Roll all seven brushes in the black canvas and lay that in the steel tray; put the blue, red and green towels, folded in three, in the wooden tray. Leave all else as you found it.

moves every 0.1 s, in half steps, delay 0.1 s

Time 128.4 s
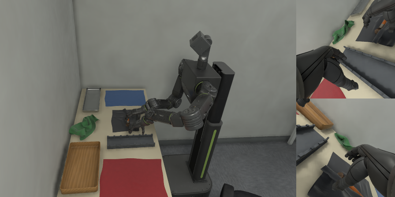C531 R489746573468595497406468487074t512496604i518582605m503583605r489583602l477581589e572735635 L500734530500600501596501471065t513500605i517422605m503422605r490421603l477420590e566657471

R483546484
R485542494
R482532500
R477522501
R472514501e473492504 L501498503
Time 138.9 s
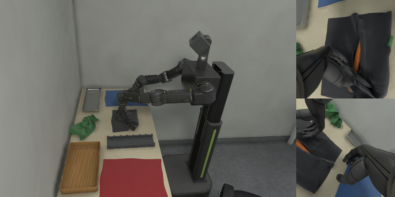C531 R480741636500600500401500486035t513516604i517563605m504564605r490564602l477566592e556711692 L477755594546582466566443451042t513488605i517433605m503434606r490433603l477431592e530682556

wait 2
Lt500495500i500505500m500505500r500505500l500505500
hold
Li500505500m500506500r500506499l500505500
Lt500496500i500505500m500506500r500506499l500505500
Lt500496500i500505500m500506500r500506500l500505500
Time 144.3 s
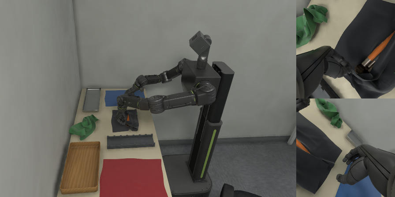C531 R480741636500600500401500486035t513516604i517563605m504564605r490564602l477566592e556711692 L476752578552585495585447492000t513463604i519458606m503464604r490462602l477460592e527679531

L504500484500484500500
L504500484500484500500
L505500482499486502500
L503500481499486502500
L503500481499486502500
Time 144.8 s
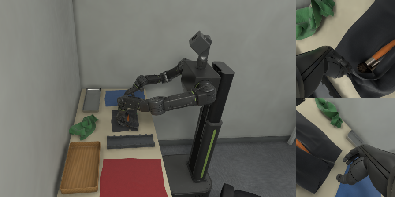C531 R480741636500600500401500486035t513516604i517563605m504564605r490564602l477566592e556711692 L476752575552585501585448502000t513463604i519458606m503464604r490462602l477460592e528679527

L504500484500484500500
L504500484502484501500
L505500482502484501500
L505500482501486503500
L505500482499486502500
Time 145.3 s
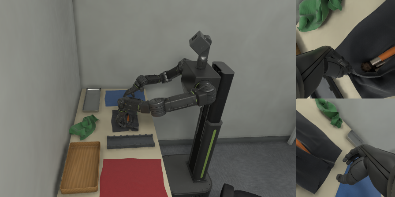C531 R480741636500600500401500486035t513516604i517563605m504564605r490564602l477566592e556711692 L476753571551586507585449512000t513463604i519458606m503464604r490462602l477460592e529679523

L504500484499486502500
L504500484500484500500
L504500484500484500500e504494488
L502500483500486500500
L503500486499488502500
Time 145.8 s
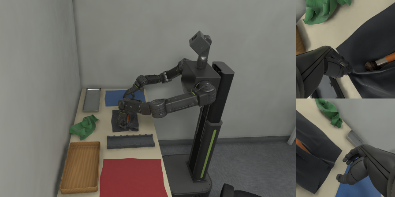C531 R480741636500600500401500486035t513516604i517563605m504564605r490564602l477566592e556711692 L477753568549586513583449522000t513463604i519458606m503464604r490462602l477460592e529678520

hold
L503498495
hold
hold
hold
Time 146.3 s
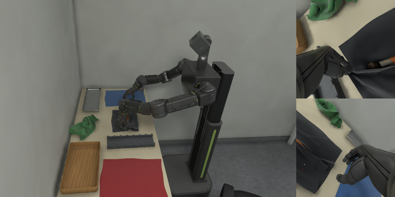C531 R480741636500600500401500486035t513516604i517563605m504564605r490564602l477566592e556711692 L477753567547587515582450527000t513463604i519458606m503464604r490462602l477460592e530678518

hold
hold
L502500501
hold
hold
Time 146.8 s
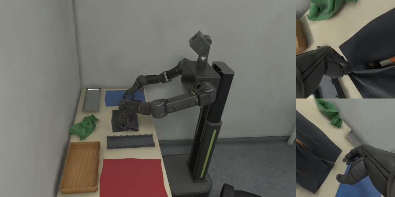C531 R480741636500600500401500486035t513516604i517563605m504564605r490564602l477566592e556711692 L477753567547587515582450527000t513463604i519458606m503464604r490462602l477460592e530678518

L503498499
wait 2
R504500488499500502500e495500497 L504496497
R504504480e491498495 L505494496501500503500
R505504473500500504500e489498494 L505492496
R506504471499500506500e490500493 L505490496500500504500
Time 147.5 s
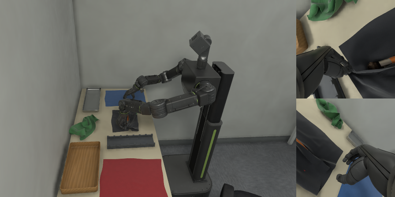C531 R480742634499600500401499486035t513516604i517563605m504564605r490564602l477566592e556711692 L477753567547587515583451527000t513463604i519458606m503464604r490462602l477460592e530677518

R507506470499500506500 L505490496
R507506470499500506500 L505490496498500504500
R506506471499500506500 L506490497498500504500
R507506470499500506500 L507492495
R504506471499500506500 L507492495498498504500
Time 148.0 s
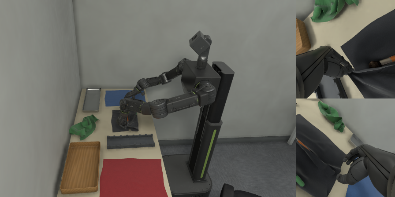C531 R481743628494600499401494486035t513516604i517563605m504564605r490564602l477566592e555713690 L477751566544588514584453527000t513463604i519458606m503464604r490462602l477460592e530676516

R505506469499500506500 L507492495
R506506471499500506500 L505490496500500504500
R506506471499500506500 L505490496
R506506471499500506500 L505490496500500504500
R506506471499500506500 L506490497
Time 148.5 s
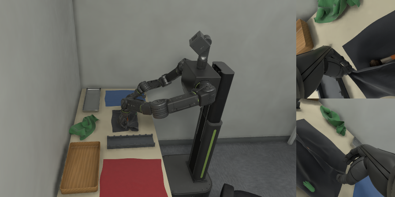C531 R482745621490599499402489486035t513516604i517563605m504564605r490564602l477566592e555716685 L478749565542590514585455527000t513463604i519458606m503464604r490462602l477460592e531675514

R506506471 L506492497498500504500
R505504473500500504500 L506492497
hold
hold
hold
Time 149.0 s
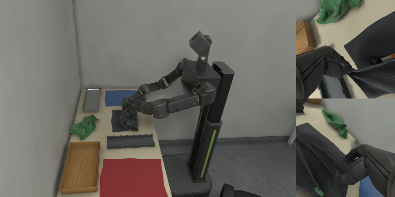C531 R482746616486599498402486486035t513516604i517563605m504564605r490564602l477566592e555719681 L479748564541590513586457528000t513463604i519458606m503464604r490462602l477460592e531673512

R503500499
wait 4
R502500501
hold
hold
hold
R498508490501500498500t500496500i500503500m500503500r500503500l500503500
R494518481501500494500t500495500i500504500m500504500r500504500l500504500
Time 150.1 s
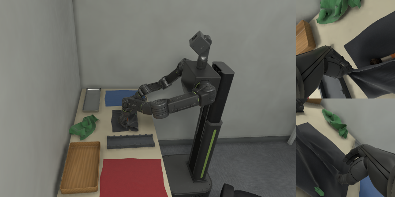C531 R482747616487599498402486486035t513516604i517563605m504564605r490564602l477566592e555719681 L479748564541590513586457528000t513463604i519458606m503464604r490462602l477460592e531673512

R490528472502500492500i500504500m500503500
R489532469501500489500
R492532476
R495530484
R497528492501500498500
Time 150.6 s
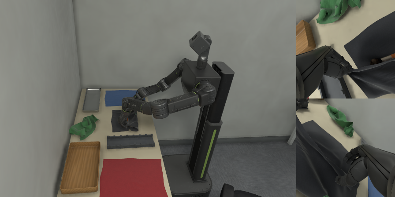C531 R480753611493600499401493486044t513511604i517568605m503568605r490568602l477570592e552721675 L479748564541590513586457528000t513463604i519458606m503464604r490462602l477460592e531673512

R497524496
hold
R501506498
hold
hold
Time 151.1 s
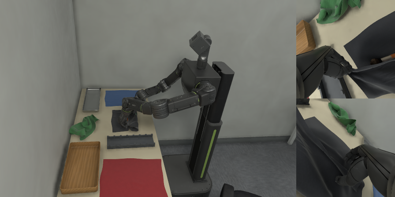C531 R479757610493600499401493486044t513511604i517568605m503568605r490568602l477570592e552722673 L479748564541590513586457528000t513463604i519458606m503464604r490462602l477460592e531673512

hold
Rt500505500i500495500m500495500r500495500l500496500
hold
Rt500505500i500495500m500495500r500495500
Rt500504500i500495500m500495500r500495500l500497500
Rt500503500i500496500m500495500r500495500l500496500
Rt500503500i500495500m500495500r500495500
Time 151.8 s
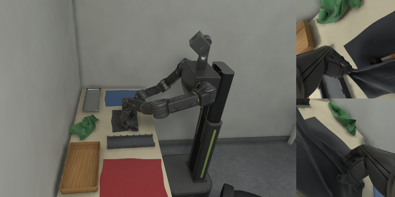C531 R480757610493600499401493486032t513516604i517562605m504561605r490562602l477566592e553722673 L479748564541590513586457528000t513463604i519458606m503464604r490462602l477460592e531673512

Rt500503500i500496500m500495500r500495500l500496500
Rt500503500i500496500m500495500r500495500l500496500
Rt500503500i500495500m500495500r500495500l500496500
Rt500504500i500495500m500495500r500495500l500495500
Ri500495500m500495500r500495500l500494500
